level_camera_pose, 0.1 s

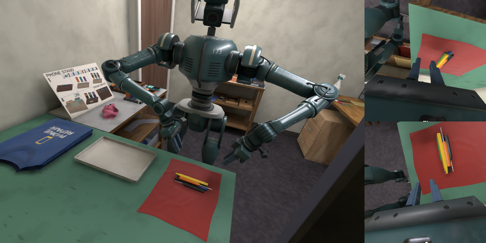R 38 508 648, 43 89 -16, -35 0 -94, 24. L 248 506 581, -47 86 18, -35 1 -94, 24. Base. Camera 1417, 5 49 87, 99 -11 0
R509627412543589484465500406024 L562626395453586518465501406024 B500500500

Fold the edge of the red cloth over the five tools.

R508626416549586483466501406024
